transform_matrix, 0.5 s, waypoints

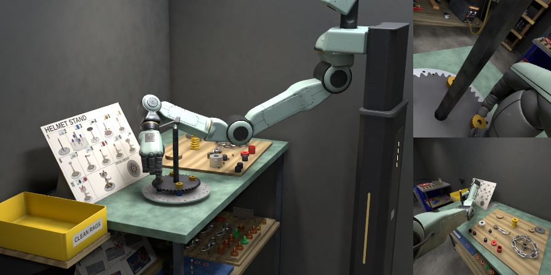R 504 542 65, -9 -1 -100, -50 87 4, 8, tips 19 37 148, 21 76 150, 8 52 82, -13 49 73. Camera -607 2163 763, 47 -84 -27, -87 -49 0
matrix: -0.863 -0.497 -0.094 0.504 -0.499 0.867 -0.006 0.542 0.085 0.042 -0.996 0.065; gripper: 0.008; thumb: 0.019 0.037 0.148; index: 0.021 0.076 0.150; middle: 0.008 0.052 0.082; ring: -0.013 0.049 0.073

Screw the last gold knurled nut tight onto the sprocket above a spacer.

matrix: -0.996 -0.017 -0.086 0.505 -0.020 0.999 0.039 0.541 0.086 0.040 -0.996 0.065; gripper: 0.000; thumb: 0.020 0.040 0.147; index: 0.022 0.073 0.149; middle: 0.008 0.052 0.079; ring: -0.013 0.050 0.071
